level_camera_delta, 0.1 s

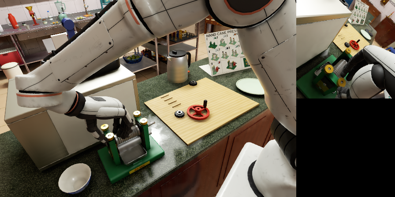R -168 439 443, 2 100 0, 71 -1 70, 29, tips 21 40 177, 30 91 178, 6 90 178, -18 91 173, -39 94 155. Base. Camera 626, -5 56 83, 100 9 0

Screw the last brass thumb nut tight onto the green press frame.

R493500501500483501497t502503499i500500500m500500500r500500500l500499500 B500500500
